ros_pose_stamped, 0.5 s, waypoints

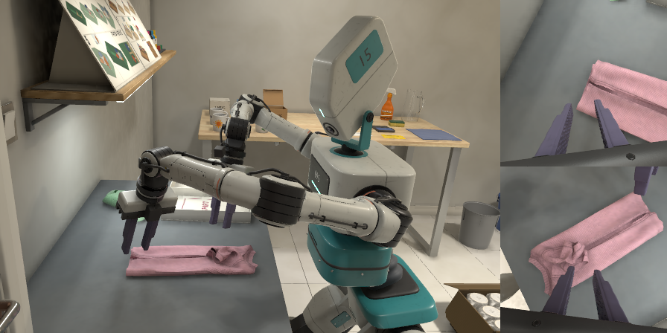R 409 7 97, 16 25 -95, 79 -62 -3, 34. L 621 113 82, 26 -23 -94, -84 -53 -10, 40. Base. Camera 451 1064 632, -10 -94 -33, -99 9 5
right_pose: {position: {x: 0.4089, y: 0.0067, z: 0.0966}, orientation: {x: -0.890, y: -0.430, z: -0.128, w: 0.078}}
right_gripper: {position: 0.0338}
left_pose: {position: {x: 0.6206, y: 0.1127, z: 0.0824}, orientation: {x: 0.856, y: -0.486, z: 0.172, w: 0.036}}
left_gripper: {position: 0.0396}
base: {forward: 0.0000, left: 0.0000, turn_left: 0.000}

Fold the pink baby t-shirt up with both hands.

right_pose: {position: {x: 0.4093, y: 0.0379, z: 0.0703}, orientation: {x: -0.732, y: -0.677, z: -0.078, w: 0.024}}
left_pose: {position: {x: 0.6293, y: 0.1129, z: 0.0636}, orientation: {x: 0.718, y: -0.669, z: 0.188, w: 0.029}}
